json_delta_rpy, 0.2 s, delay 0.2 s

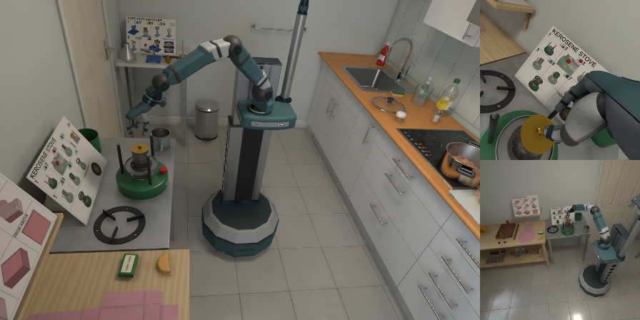R 384 -604 284, 19 4 -98, 20 -98 0, 16, tips 15 25 124, 15 69 125, 7 43 74. Base. Camera 1567 -424 1070, -77 18 -61, 15 98 10

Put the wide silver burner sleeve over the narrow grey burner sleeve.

{"arm": {"grip": 0.59, "thumb": {"thumb_x": 0.0, "thumb_y": -23.5, "thumb_z": 0.2}, "index": {"index_x": 4.0, "index_y": 23.8, "index_z": 0.2}, "middle": {"middle_x": -2.2, "middle_y": 27.9, "middle_z": 40.7}}}
